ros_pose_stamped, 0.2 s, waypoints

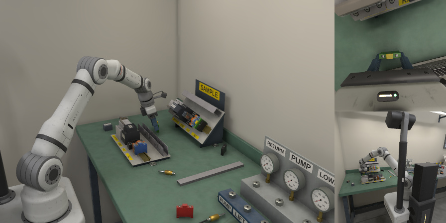R 636 369 917, 25 -4 -97, -21 -98 -1, 53. Base. Camera 24 -1026 1595, 41 84 -37, 90 -44 -1
pose: {position: {x: 0.6358, y: 0.3688, z: 0.9171}, orientation: {x: 0.986, y: -0.103, z: 0.130, w: 0.009}}
gripper: {position: 0.0527}
base: {forward: 0.0000, left: 0.0000, turn_left: 0.000}

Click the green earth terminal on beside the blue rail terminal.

pose: {position: {x: 0.6276, y: 0.3562, z: 0.9580}, orientation: {x: 0.991, y: -0.026, z: 0.131, w: -0.015}}
gripper: {position: 0.0414}
base: {forward: -0.0001, left: 0.0000, turn_left: 0.000}
